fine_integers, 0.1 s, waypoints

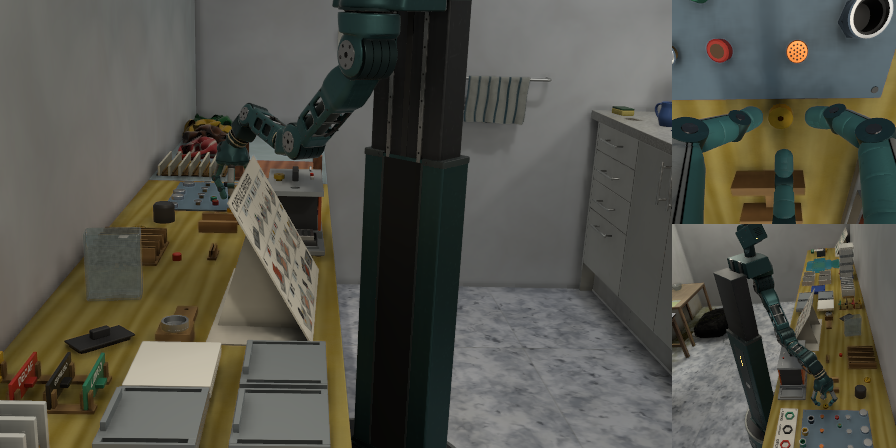R -42 -569 51, 0 0 -100, -22 98 0, 44, tips 0 -30 152, 26 15 152, -26 15 152. Base. Camera 1470 1143 620, -72 -63 -27, -66 75 3
-4154,-56922,5132,-3497,31201,26,4419,0,-3047,15226,2637,1522,15232,-2621,1513,15214,0,0,0

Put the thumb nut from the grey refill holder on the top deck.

-3448,-56963,2632,-3676,31195,-25,4331,0,-2984,15219,2636,1549,15227,-2620,1539,15209,114,1,-1
